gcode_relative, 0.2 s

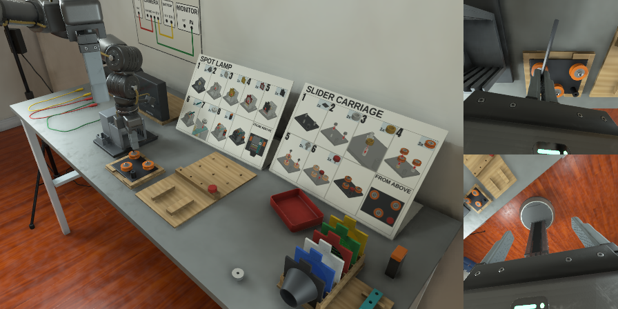R 360 -141 476, 0 0 -100, 0 -100 0, 110. L 446 341 61, 1 -1 -100, 16 -99 1, 4. Base. Camera 346 -700 680, 33 77 -55, 92 -40 0

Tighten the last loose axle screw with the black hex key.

T2 G91 G1 X0.2 Y-2.5 Z0.1 A0.0 B0.0 C-17.8 S0.0
